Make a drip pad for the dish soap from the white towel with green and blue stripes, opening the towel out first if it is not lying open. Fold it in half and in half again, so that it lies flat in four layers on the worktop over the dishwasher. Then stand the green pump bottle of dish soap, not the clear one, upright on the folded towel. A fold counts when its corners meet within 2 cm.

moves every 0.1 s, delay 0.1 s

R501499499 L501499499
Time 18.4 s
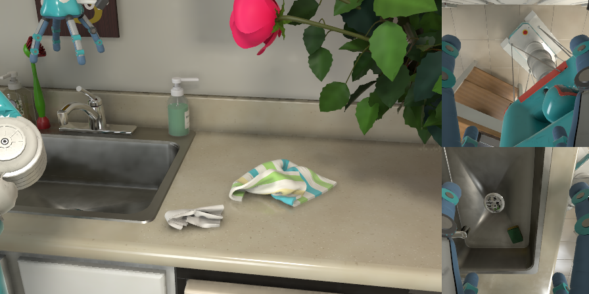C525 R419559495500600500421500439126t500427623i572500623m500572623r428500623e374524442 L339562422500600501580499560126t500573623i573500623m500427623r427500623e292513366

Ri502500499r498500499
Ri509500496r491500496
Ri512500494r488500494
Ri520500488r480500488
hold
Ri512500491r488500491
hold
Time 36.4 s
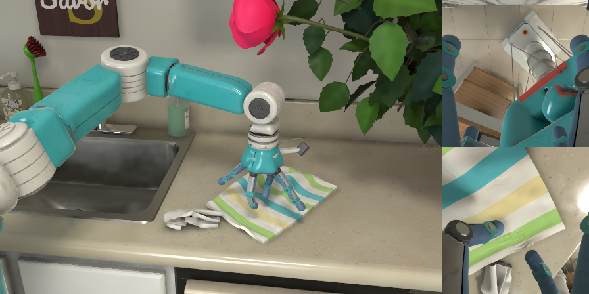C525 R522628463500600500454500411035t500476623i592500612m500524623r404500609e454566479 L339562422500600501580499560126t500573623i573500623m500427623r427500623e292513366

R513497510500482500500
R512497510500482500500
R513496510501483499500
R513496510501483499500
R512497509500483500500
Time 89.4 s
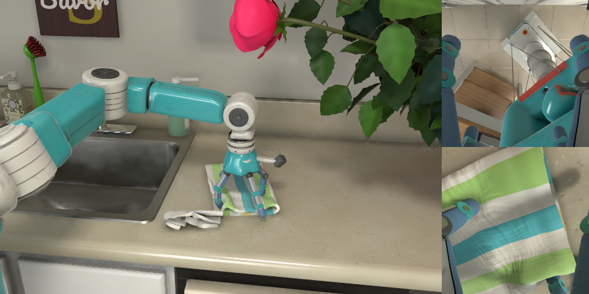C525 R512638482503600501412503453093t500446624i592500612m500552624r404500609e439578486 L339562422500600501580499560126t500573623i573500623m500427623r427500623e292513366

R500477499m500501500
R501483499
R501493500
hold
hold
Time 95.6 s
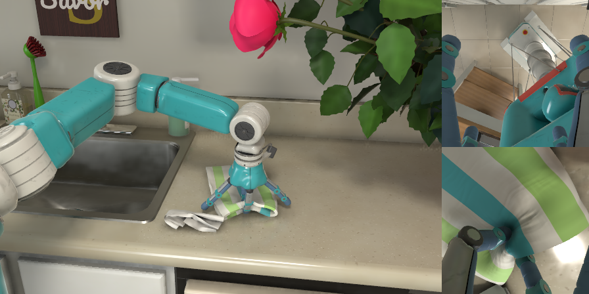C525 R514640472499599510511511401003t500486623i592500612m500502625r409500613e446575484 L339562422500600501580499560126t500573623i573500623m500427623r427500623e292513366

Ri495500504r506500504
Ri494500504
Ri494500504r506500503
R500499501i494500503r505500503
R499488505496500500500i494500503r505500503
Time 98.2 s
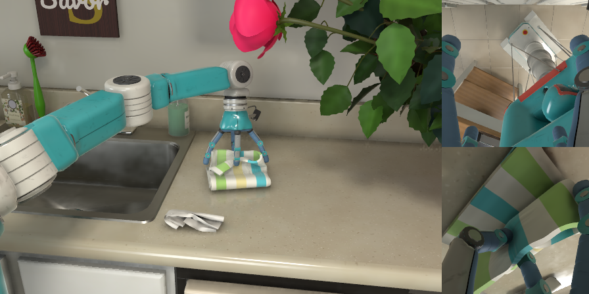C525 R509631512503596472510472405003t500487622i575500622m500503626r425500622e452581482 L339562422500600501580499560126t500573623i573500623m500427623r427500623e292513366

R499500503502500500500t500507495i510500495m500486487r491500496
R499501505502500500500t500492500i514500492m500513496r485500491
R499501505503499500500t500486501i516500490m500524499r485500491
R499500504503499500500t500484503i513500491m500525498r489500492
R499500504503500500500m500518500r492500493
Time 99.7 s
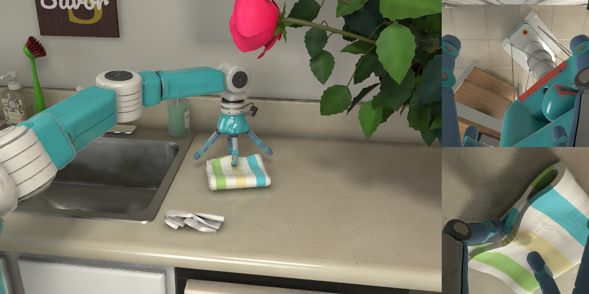C525 R507634520501600493511493401040t500473624i596500609m500527623r406500610e447579483 L339562422500600501580499560126t500573623i573500623m500427623r427500623e292513366

R500499499501500500500
hold
Rr498500498
hold
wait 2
R493495506502500501500
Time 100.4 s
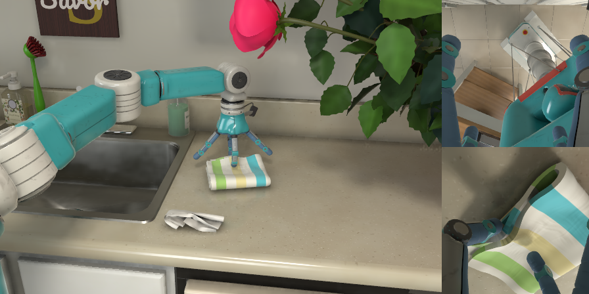C525 R507634520501600494511494401040t500473624i596500609m500527623r406500611e446579484 L339562422500600501580499560126t500573623i573500623m500427623r427500623e292513366

R485491512504500502500
R479490513504500501500r498500498
R477492511504500501500
R476494509504500501500
R478495507504500500500
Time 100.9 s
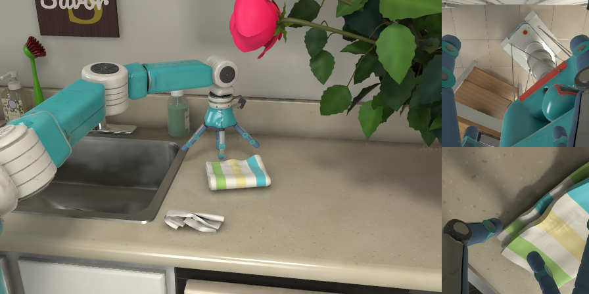C525 R497630526499600501511501401040t500473624i596500609m500527623r407500611e437575486 L339562422500600501580499560126t500573623i573500623m500427623r427500623e292513366

R486496504r498500498
hold
R500499500
Rr498500498
R500499500500499501500t500496500m500503500
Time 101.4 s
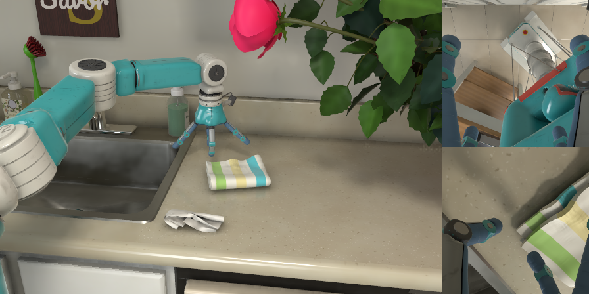C525 R493629528500600503511503401040t500473624i596500609m500527623r408500612e433574486 L339562422500600501580499560126t500573623i573500623m500427623r427500623e292513366

R499500502500492500500t500488500m500512500r498500498
R497501504500485500500t500488500m500513500r498500498
R496501505499483500500
R496500505499483499500
R496500505500482499500r496500497
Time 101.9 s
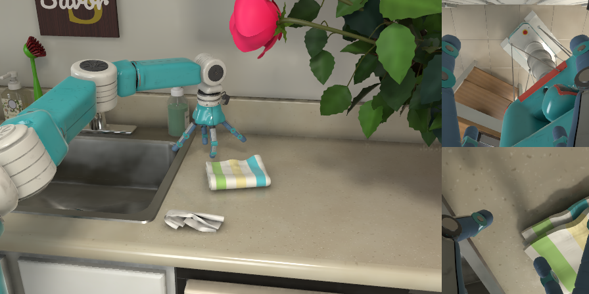C525 R491630530499600502538502407065t500461624i596500609m500540623r410500614e433575486 L339562422500600501580499560126t500573623i573500623m500427623r427500623e292513366

R495501505500482500500
R495501506500482500500
R496501505500482499500r497500497
R496500505500482499500r497500497
R496501505499482500500r497500497
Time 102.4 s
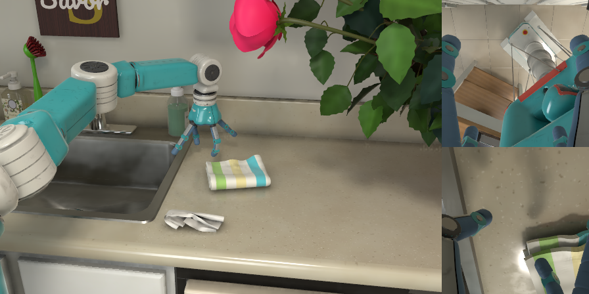C525 R488631533499600501567501426066t500461624i596500609m500540623r407500612e433575487 L339562422500600501580499560126t500573623i573500623m500427623r427500623e292513366

R496502504499483500500r498500498
R497503503500483500500
R497504501500482500500
R497506499500482499500r498500498
R497508498501483499500r498500498
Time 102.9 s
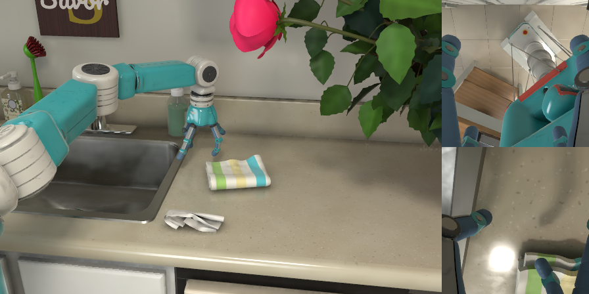C525 R486635534500600500588500452066t500461624i596500609m500540623r408500613e433577487 L339562422500600501580499560126t500573623i573500623m500427623r427500623e292513366

R497509498501483500500r498500498
R498509497500482500500
R498508496500483500500
R498506494500487500500
R498503492500492500500
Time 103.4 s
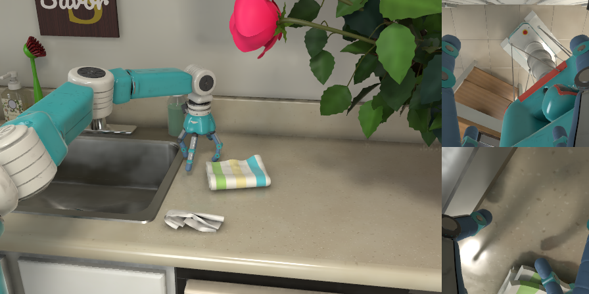C525 R485639532499600500598501479066t500461624i596500609m500540623r410500614e430578487 L339562422500600501580499560126t500573623i573500623m500427623r427500623e292513366

R499501491
R500499491
R500499491
R499499491
R499499494
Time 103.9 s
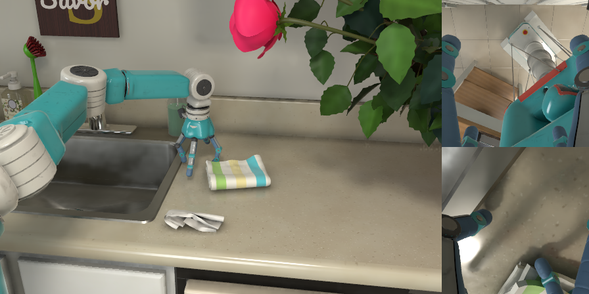C525 R485640528499600500598501480066t500461624i596500609m500540623r410500614e426577487 L339562422500600501580499560126t500573623i573500623m500427623r427500623e292513366

hold
hold
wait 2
R500498504
R499496509
R498492512
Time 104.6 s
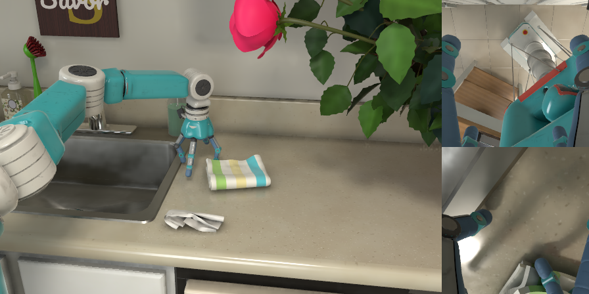C525 R484639530499600500598501480066t500461624i596500609m500540623r410500614e427578487 L339562422500600501580499560126t500573623i573500623m500427623r427500623e292513366

R498487512500501499500
R497478513500502499500
R495473513500503500500
R496481508
hold
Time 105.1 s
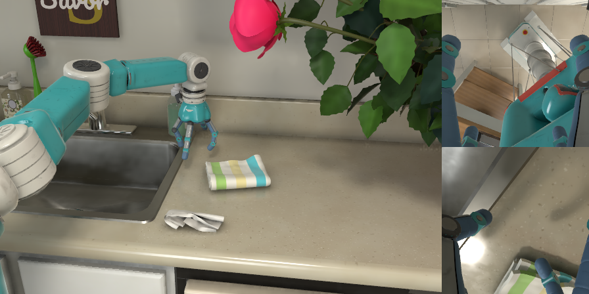C525 R482630536500600499597500477066t500461624i596500609m500540623r410500614e430574487 L339562422500600501580499560126t500573623i573500623m500427623r427500623e292513366

R501498500
hold
R499497500502500500500
R492491503508500498500
R485483506514501496500
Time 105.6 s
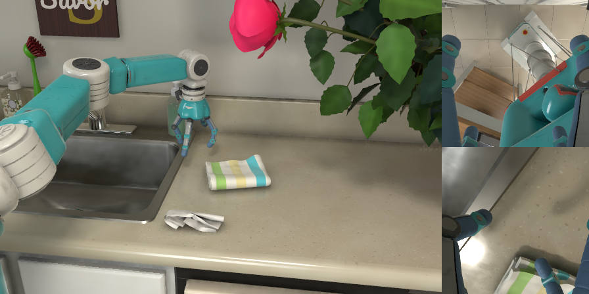C525 R480627538502600508597500476066t500461624i596500609m500540623r410500614e426572487 L339562422500600501580499560126t500573623i573500623m500427623r427500623e292513366

R482478506516502495500
R482478506517501495500e461485496
R483479507517501495500e463488494
R484479508517501495500e466489492
R485480509517502495500
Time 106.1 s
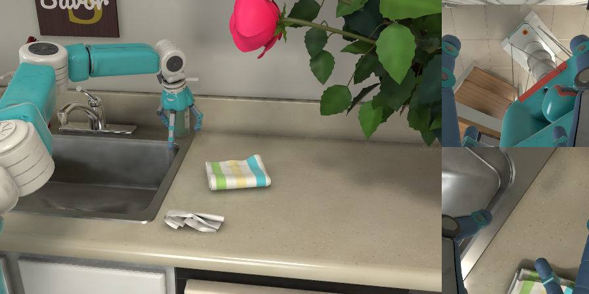C525 R472617542510593536597499474066t500461624i596500609m500540623r410500614e405564484 L339563422500600501580499560126t500573623i573500623m500427623r427500623e292513366

R486481511517502495500
R488482513517501495500
R489483515517501495500
R490484518517502495500
R492485521517502495500
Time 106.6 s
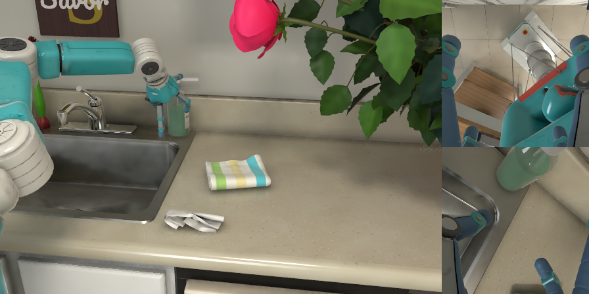C525 R465607551520575563596499471066t500461624i596500609m500540623r410500614e393562480 L339562422500600501580499560126t500573623i573500623m500427623r427500623e292513366

R494487523517501496500
R496488524517501496500
R496488525517501495500
R496489523516502495500e493527501
R498492514511501497500e497523502
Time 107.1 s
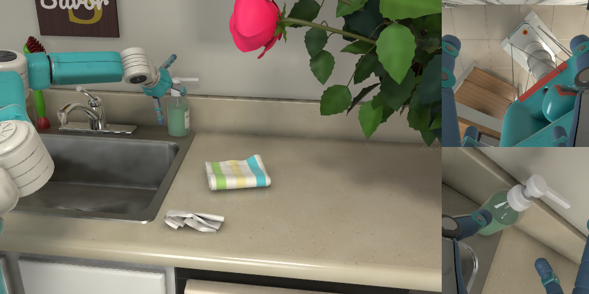C525 R462601565527550582595500469066t500461624i596500609m500540623r410500614e389571480 L339562422500600501580499560126t500573623i573500623m500427623r427500623e292513366

Re499512501
hold
R500499499
R501500501
R503505510
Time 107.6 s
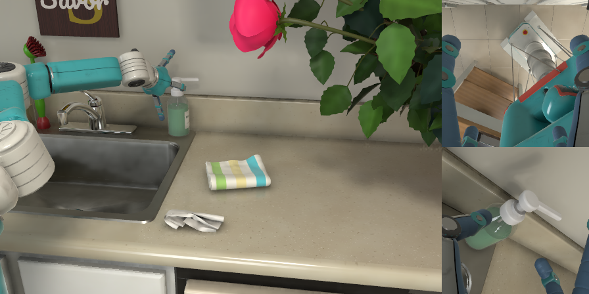C525 R462600567527547584595500469066t500461624i596500609m500540623r410500614e388574480 L339562422500600501580499560126t500573623i573500623m500427623r427500623e292513366

R505510520
R507511523
R506511521
R505508517e516504506
R504505513
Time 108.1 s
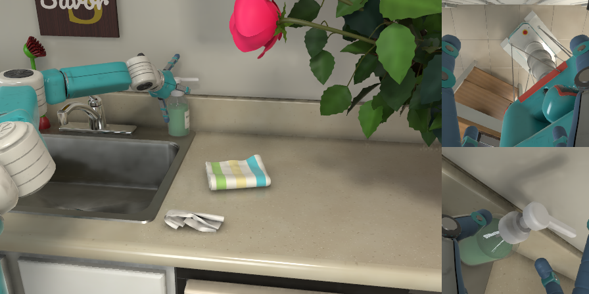C525 R464606578527547584595500469066t500461624i596500609m500540623r410500614e397578484 L339563422500600501580499560126t500573623i573500623m500427623r427500623e292513366

R503504511
R503504509
R502502505
hold
hold
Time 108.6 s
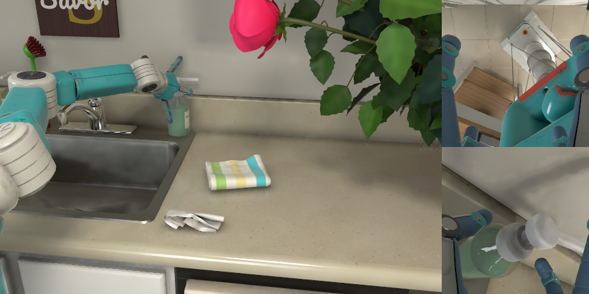C525 R465609582527547584595500469066t500461624i596500609m500540623r410500614e401580485 L339562422500600501580499560126t500573623i573500623m500427623r427500623e292513366

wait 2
Rt500506500m500495500r494500495
hold
Rt500506500m500495500
Rt500506500m500494500r497500497
Rt500506500m500494500
Rt500506500m500494500
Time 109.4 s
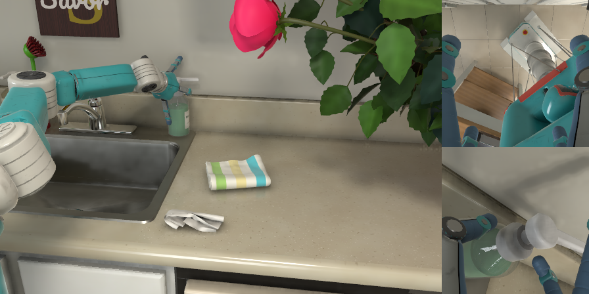C525 R465608582527547584595500469051t500469624i596500609m500534623r405500610e401580485 L339562422500600501580499560126t500573623i573500623m500427623r427500623e292513366

Rt500506500m500494500
Rt500506500m500494500
Rt500506500m500494500
Rt500506500m500494500
Rt500501500m500494500
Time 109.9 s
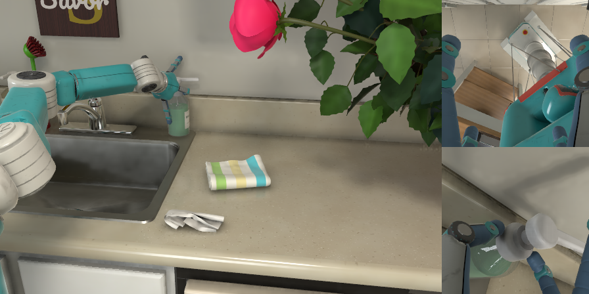C525 R465608582527547584595500469035t500477624i596500609m500526624r407500611e401580485 L339562422500600501580499560126t500573623i573500623m500427623r427500623e292513366

Rt500506497m500493497
Rt500514493i498500502m500482491r499500499
Rt500521489i495500504m500473485r502500502
Rt500522488i493500505m500472484r504500504
Ri494500505r505500504
Ri495500504m500472484r505500504
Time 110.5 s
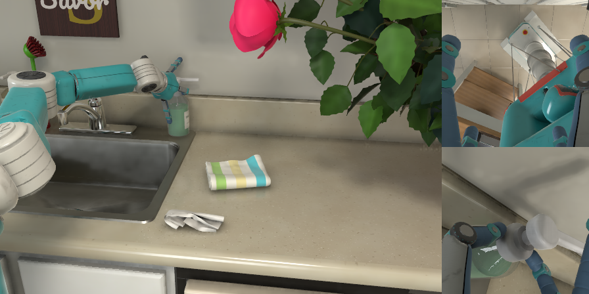C525 R465609582527547584595500469031t500479623i590500613m500523623r411500615e401580485 L339562422500600501580499560126t500573623i573500623m500427623r427500623e292513366

Rt500520489i494500504
Rr503500502
R501494499i496500503
R501487499i495500503
R501477498
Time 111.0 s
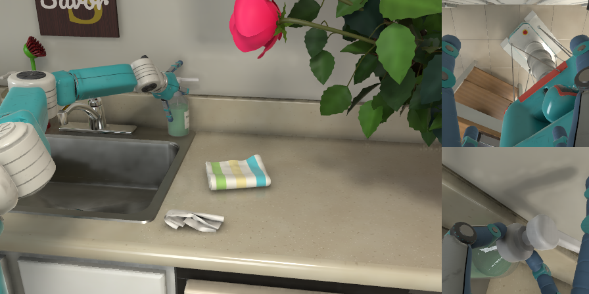C525 R465608582527547584595500469031t500479623i585500618m500523623r415500618e401578485 L339563422500600501580499560126t500573623i573500623m500427623r427500623e292513366

R501470496i498500501r501500501e500480499 Le500500501
R507471487500501500500i499500501
R515479474500503500500i498500501
R520489464500504500500i499500500r500500499
R521495460500504500500i502500499e491496497
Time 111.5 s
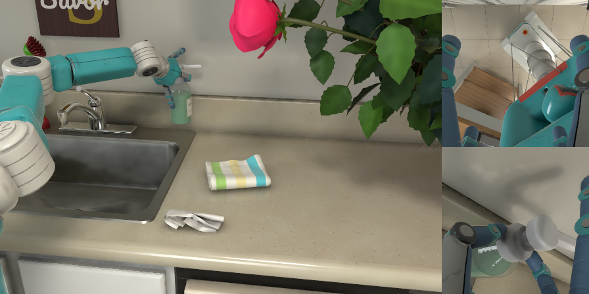C525 R471596572530547583594500466031t500479623i579500621m500523623r417500619e398571483 L339562422500600501580499560126t500573623i573500623m500427623r427500623e292513366

R523497460500505500500i500500499e493495497
R523498460500505500500e495506499
R523498460500504500500i499500500e498515501
R523499460500504500500i497500501
R523498461500504500500i496500502e503515502
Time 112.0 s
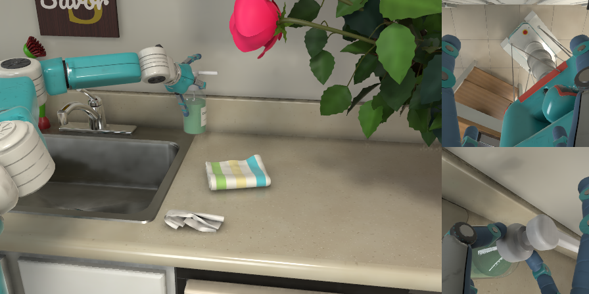C525 R482596553536547581591500459031t500479623i580500620m500523623r419500620e396574483 L339563422500600501580499560126t500573623i573500623m500427623r427500623e292513366

R523497460500504500500
R523498460500505500500e509517503
R523498460500505500500e513518504
R523498461500504500500e513511504
R523498461500504500500
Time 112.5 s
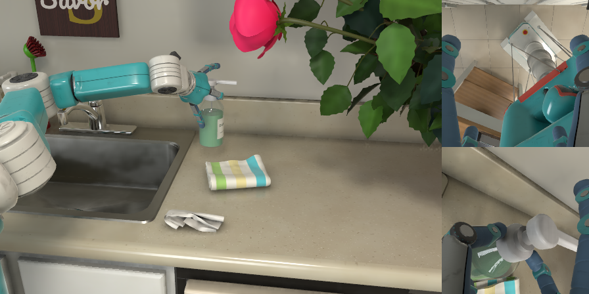C525 R494596532542547577588500452031t500479623i576500622m500523623r419500620e402582485 L339563422500600501580499560126t500573623i573500623m500427623r427500623e292513366

R522497461500504500500e519513504
R520500463500504500500e521516503
R517501471500504500500e517508502
R512503479e511503502
R507506486500501500500e507507501
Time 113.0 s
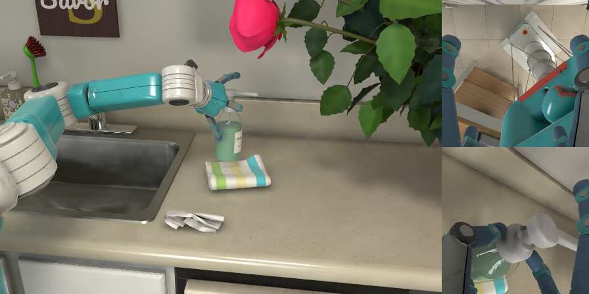C525 R505596514547547574584500446031t500479623i576500622m500523623r419500620e411587487 L339562422500600501580499560126t500573623i573500623m500427623r427500623e292513366

R504509493e503513500
R502508497e501512499
hold
hold
hold
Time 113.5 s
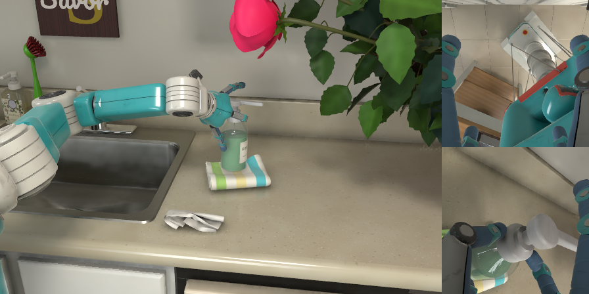C525 R506600511548547574584500446031t500479623i576500622m500523623r419500620e412591486 L339562422500600501580499560126t500573623i573500623m500427623r427500623e292513366

hold
R500499500
R500501500
R500503499
R500503499
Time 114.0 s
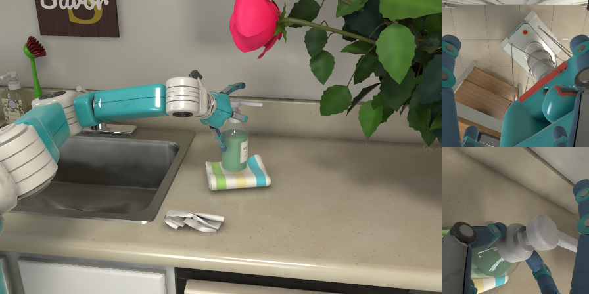C525 R506602511548547574584500446031t500479623i576500622m500523623r419500620e412592486 L339562422500600501580499560126t500573623i573500623m500427623r427500623e292513366

R500503499
R500503499
R500503499
R500503499
R500503499
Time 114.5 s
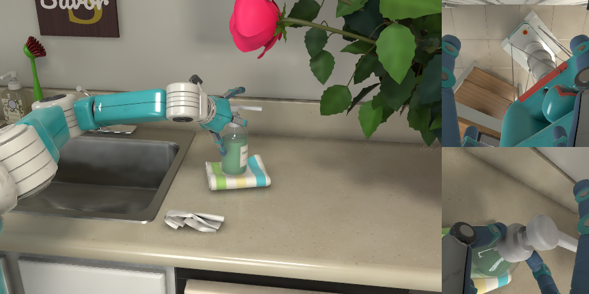C525 R506604512548547574584500446031t500479623i576500622m500523623r419500620e412593486 L339562422500600501580499560126t500573623i573500623m500427623r427500623e292513366

R500503498
R500502498
R500501499
R500498499
hold
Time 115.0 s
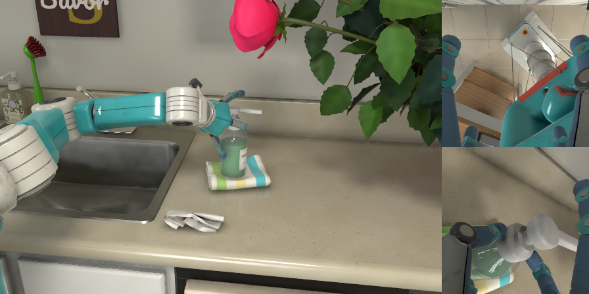C525 R506605511548547574584500446031t500479623i576500622m500523623r419500620e411594486 L339562422500600501580499560126t500573623i573500623m500427623r427500623e292513366

R501498500
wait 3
Rt500513494m500480491r497500498
Rt500503499m500495499r499500500
Rt500499500m500501500
Rt500498500m500502500
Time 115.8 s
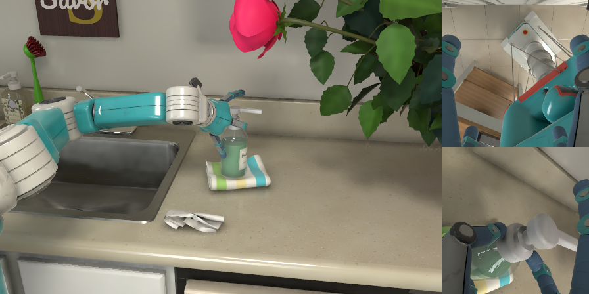C525 R506605511548547574584500446033t500478623i576500622m500524623r419500620e412594486 L339562422500600501580499560126t500573623i573500623m500427623r427500623e292513366

Rt500497500m500503500
Rt500494500i503500499m500505500r498500499
Rt500485500i511500494m500513500r492500494
Rt500486500i513500492m500512500
Ri511500493r490500492
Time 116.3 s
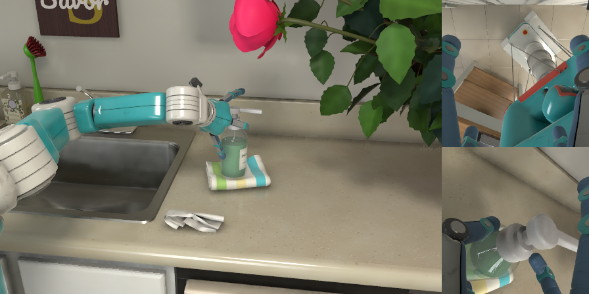C525 R506605511548547574584500446057t500465623i583500618m500535624r415500617e412594486 L339562422500600501580499560126t500573623i573500623m500427623r427500623e292513366

Ri511500492r491500493
Rr492500494
Rt500499500i507500495r495500496
R500498498
R497496493r496500497
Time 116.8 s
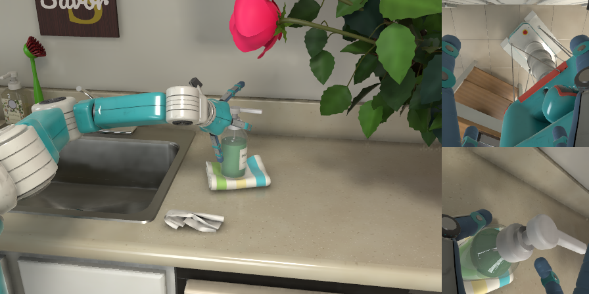C525 R506605511548547574584500446065t500461623i596500609m500539623r408500612e412594486 L339562422500600501580499560126t500573623i573500623m500427623r427500623e292513366

R493492488r496500497
R490489484
R488486481e495506499
R485482476e499510498
R483479473e498501500
